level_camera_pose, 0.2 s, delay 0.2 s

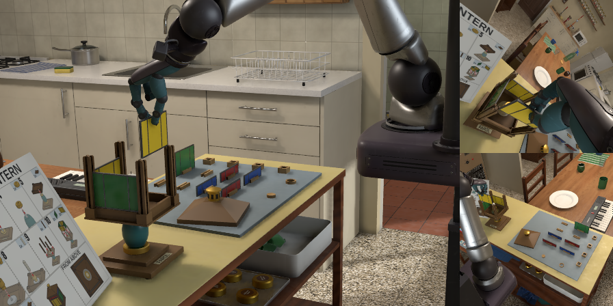R -165 282 1349, -1 99 16, -90 -8 44, 0, tips 14 38 124, 23 51 126, 6 53 125, -10 42 56, -22 41 51. Base. Camera 1460, -1 26 97, 100 3 0
R459571587499599516410492544000t500500500i500500500m500500500r500500500l500500500 B500500500

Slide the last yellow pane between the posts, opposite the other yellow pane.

R459573587499599516410492544000t503516494i498490496m500493497r500499500l501499500
